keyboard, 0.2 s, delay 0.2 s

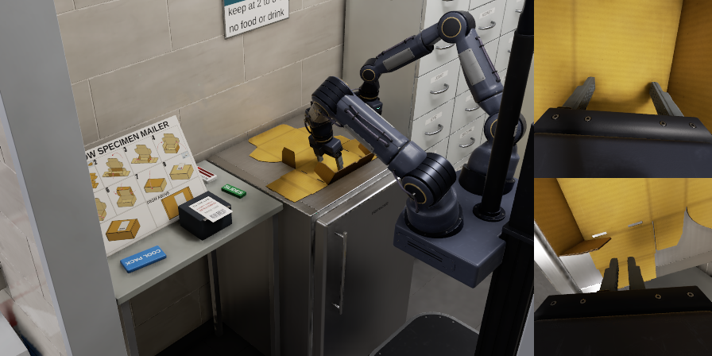R 319 1021 1952, -6 99 8, -54 -10 83, 14. L 196 1105 1845, 23 95 21, 68 0 -73, 84. Base. Camera 1122, -1 53 85, 100 2 0

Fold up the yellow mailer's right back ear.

R> a7 f15 w37 k2 e3 l1
